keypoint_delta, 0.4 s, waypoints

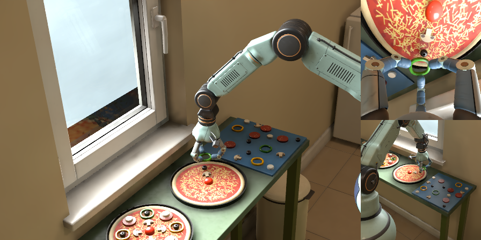R 34 1044 1542, -7 100 3, -98 -8 19, 39, tips 0 -30 132, 22 12 132, -23 13 132. Base. Camera 1097, -3 50 87, 100 5 0

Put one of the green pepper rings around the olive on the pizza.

R495526483485499503514501494t500502499i496498498m503498498 B500500500
